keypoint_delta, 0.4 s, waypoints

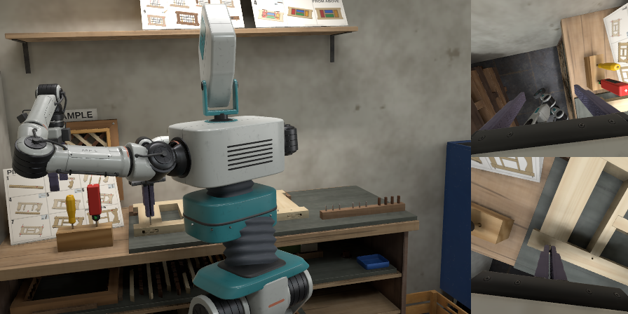R -342 524 1685, 1 100 0, 89 0 46, 5. L -540 314 1359, 0 100 0, -17 0 98, 128. Base. Camera 620, -1 19 98, 100 4 0

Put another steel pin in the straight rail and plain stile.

R500509501504501502496501498 L500500500 B500500500
